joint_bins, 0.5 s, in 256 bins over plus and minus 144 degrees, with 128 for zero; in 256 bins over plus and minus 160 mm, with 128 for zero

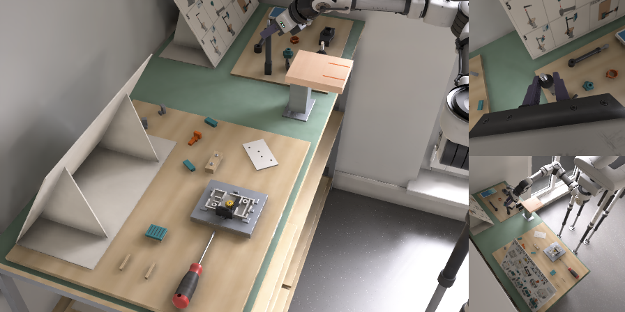R joints 91 105 -87 100 -97 49 34, 785 -360 1003, 69 -18 -70, -26 -97 -1, 25. Torso joints 573. Base. Camera 402 960 1841, 25 -67 -70, -94 -34 0

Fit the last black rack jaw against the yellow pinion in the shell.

128 128 128 128 129 128 128 125 128 128 128 128
